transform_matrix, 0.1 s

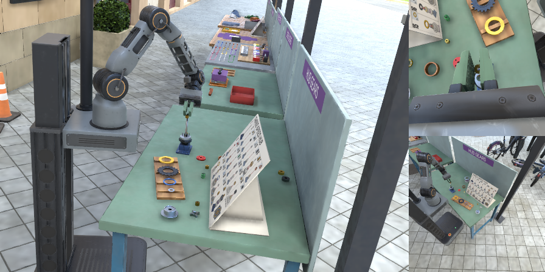R 381 42 1038, -17 -80 -58, -98 20 1, 12. Base. Camera 227 -1645 1617, 13 92 -37, 99 -9 11
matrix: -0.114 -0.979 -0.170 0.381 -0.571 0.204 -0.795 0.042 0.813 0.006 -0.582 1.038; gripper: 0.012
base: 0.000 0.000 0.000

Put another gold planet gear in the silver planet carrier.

matrix: -0.112 -0.979 -0.168 0.381 -0.573 0.202 -0.794 0.042 0.812 0.007 -0.584 1.015; gripper: 0.008
